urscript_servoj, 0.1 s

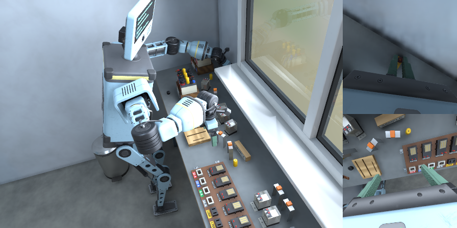R joints 29 105 -6 125 105 -85 32, 333 -436 204, 0 1 -100, 0 -100 -1, 110. L joints 99 26 -101 51 -118 51 -121, 737 307 25, 53 18 -83, 32 -95 0, 13. Torso joints 467. Base. Camera 96 -1275 1113, 7 76 -65, 96 -22 -15
servoj([0.5027, 1.8263, -0.1104, 2.1733, 1.8268, -1.4818, 0.5551]) # right
rq_move(0) # right
servoj([1.7232, 0.4468, -1.7543, 0.8872, -2.0618, 0.8947, -2.1117]) # left
rq_move(225) # left
set_torso([0.467])
set_base([0.000, 0.000, 0.0000])

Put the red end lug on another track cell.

servoj([0.5050, 1.8266, -0.1127, 2.1740, 1.8268, -1.4815, 0.5551]) # right
servoj([1.7779, 0.4630, -1.7360, 0.9224, -2.0305, 0.9985, -2.0580]) # left
rq_move(255) # left
